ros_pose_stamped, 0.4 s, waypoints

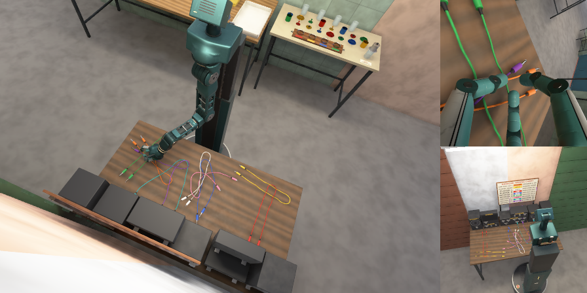R 376 -245 61, 6 -78 -62, -84 -38 39, 22, tips 0 -19 152, 16 10 152, -17 10 152. Base. Camera 831 304 1374, -47 -10 -88, -39 91 11
pose: {position: {x: 0.3762, y: -0.2453, z: 0.0608}, orientation: {x: 0.798, y: -0.418, z: 0.231, w: 0.367}}
gripper: {position: 0.0221}
thumb: {thumb_x: 0.0000, thumb_y: -0.0192, thumb_z: 0.1521}
index: {index_x: 0.0165, index_y: 0.0095, index_z: 0.1520}
middle: {middle_x: -0.0172, middle_y: 0.0099, middle_z: 0.1522}
base: {forward: 0.0000, left: 0.0000, turn_left: 0.000}

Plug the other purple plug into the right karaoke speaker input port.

pose: {position: {x: 0.3640, y: -0.2624, z: 0.0475}, orientation: {x: 0.778, y: -0.463, z: 0.204, w: 0.372}}
gripper: {position: 0.0212}
thumb: {thumb_x: 0.0000, thumb_y: -0.0193, thumb_z: 0.1521}
index: {index_x: 0.0166, index_y: 0.0093, index_z: 0.1517}
middle: {middle_x: -0.0175, middle_y: 0.0095, middle_z: 0.1522}
base: {forward: -0.0002, left: 0.0000, turn_left: 0.000}
